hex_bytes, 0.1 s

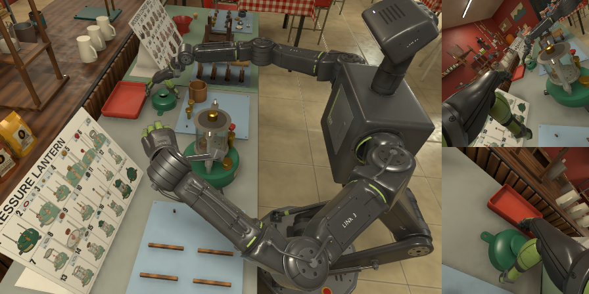R -210 769 1068, 0 100 0, -100 0 9, 96, tips 15 -20 119, 21 112 120, 4 113 121, -12 114 117, -29 111 98. L -107 564 526, -10 93 36, 28 37 -88, 96, tips 15 24 116, 21 -118 117, 4 -118 118, -12 -119 114, -28 -114 95. Base. Camera 808, 4 71 71, 100 -5 0

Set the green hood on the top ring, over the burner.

80180284C7F37FF80E000800800800800800800800800800800800800800800800800800800800800800000800800800800800800800800800800800800800800800800800800
